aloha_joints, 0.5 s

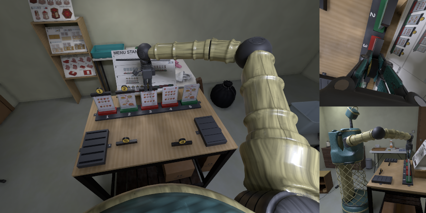R joints 105 39 71 91 102 80 -31, 822 -185 164, 0 0 -100, 99 -17 0, 15. Torso joints 691. Base. Head -19 44. Camera 127 -28 677, 68 -23 -69, -32 -95 0
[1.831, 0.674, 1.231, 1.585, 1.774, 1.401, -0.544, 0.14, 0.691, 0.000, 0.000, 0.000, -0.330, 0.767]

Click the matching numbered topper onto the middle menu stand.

[1.820, 0.675, 1.228, 1.584, 1.768, 1.387, -0.546, 0.00, 0.691, 0.000, 0.000, 0.000, -0.330, 0.767]
